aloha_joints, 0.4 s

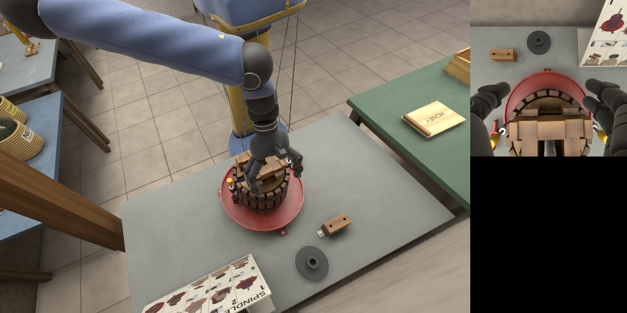R joints 96 59 -114 116 -61 -26 -119, 744 -385 1028, 38 -6 -92, -16 -99 -1, 114, tips 0 -71 176, 15 66 178, -15 66 178. Torso joints 880. Base. Camera 993 -583 1631, -54 18 -82, 47 87 -11
[1.673, 1.038, -1.984, 2.025, -1.066, -0.450, -2.072, 0.75, 0.000, -0.071, 0.176, 0.015, 0.066, 0.178, -0.015, 0.066, 0.178, 0.880, 0.000, 0.000, 0.000]

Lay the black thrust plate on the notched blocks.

[1.601, 0.898, -1.984, 1.757, -1.021, -0.305, -2.007, 0.57, 0.000, -0.059, 0.177, 0.015, 0.047, 0.178, -0.015, 0.047, 0.178, 0.874, 0.000, 0.000, -0.001]
